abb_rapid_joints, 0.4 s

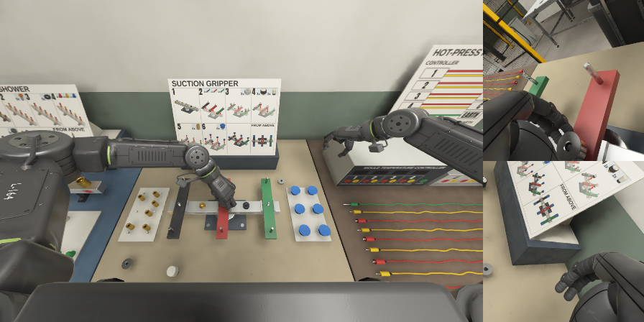R joints 74 77 -80 103 96 -50 -18, 509 -329 221, -1 1 -100, 77 64 0, 40, tips 13 13 105, 20 65 106, 5 65 105, -9 34 55, -18 33 50. L joints 83 39 -109 110 112 -52 -72, 359 60 120, 1 0 -100, 60 80 1, 26, tips 15 -20 105, 20 -60 105, 4 -59 105, -8 -34 50, -18 -33 45. Torso joints 807. Base. Head 0 52. Camera 130 -2 650, 61 0 -79, 0 -100 0
T_ROB_R: MoveAbsJ [74.3,76.6,-80.3,102.8,96.4,-49.7,-18.3], vmax, fine, tool0;
T_ROB_R: g_MoveTo 39.8;
T_ROB_R: Set_thumb [12.6,12.8,104.5];
T_ROB_R: Set_index [20.1,65.5,105.5];
T_ROB_R: Set_middle [5.5,65.0,104.9];
T_ROB_R: Set_ring [-8.5,34.2,55.4];
T_ROB_R: Set_little [-17.7,33.3,49.9];
T_ROB_L: MoveAbsJ [82.5,39.5,-109.0,110.2,112.2,-51.7,-71.6], vmax, fine, tool0;
T_ROB_L: g_MoveTo 26.2;
T_ROB_L: Set_thumb [14.7,-20.4,104.6];
T_ROB_L: Set_index [19.9,-59.7,105.0];
T_ROB_L: Set_middle [4.5,-58.8,105.0];
T_ROB_L: Set_ring [-7.9,-33.8,49.6];
T_ROB_L: Set_little [-18.0,-33.5,44.7];
Set_torso [807.4];
Set_base [0.0,0.0,0.0];
Set_head [-0.1,52.1];

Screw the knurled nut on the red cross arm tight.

T_ROB_R: MoveAbsJ [74.4,76.5,-80.2,102.8,96.4,-49.9,-18.3], vmax, fine, tool0;
T_ROB_R: Set_index [20.1,65.6,105.5];
T_ROB_R: Set_middle [5.4,65.1,104.9];
T_ROB_R: Set_ring [-8.6,34.4,55.5];
T_ROB_R: Set_little [-17.4,33.3,50.1];
T_ROB_L: MoveAbsJ [76.1,50.5,-107.1,128.8,55.2,-38.5,15.4], vmax, fine, tool0;
T_ROB_L: g_MoveTo 29.4;
T_ROB_L: Set_thumb [15.2,-19.6,104.6];
T_ROB_L: Set_index [19.9,-61.4,105.0];
T_ROB_L: Set_middle [4.7,-61.0,105.0];
T_ROB_L: Set_ring [-8.0,-33.8,49.8];
T_ROB_L: Set_little [-17.8,-33.5,44.9];
Set_base [0.1,0.0,0.0];
Set_head [0.0,52.0];
